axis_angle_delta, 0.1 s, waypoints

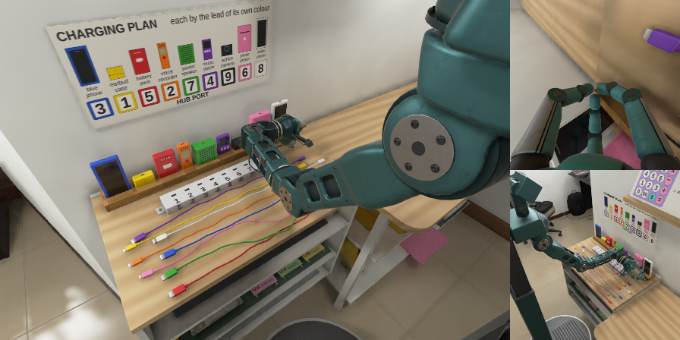R 596 -282 48, 36 -72 -60, 39 70 -60, 8, tips 0 -12 152, 11 6 153, -11 6 153. Base. Camera 10 283 592, 61 -42 -67, -55 -83 1

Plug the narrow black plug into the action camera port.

position: 0.8 0.2 0.2; rotation: -0.19 -0.98 -0.06 8.2; gripper: 0.8; thumb: 0.0 0.0 0.0; index: 0.0 0.0 0.0; middle: 0.0 0.0 -0.1
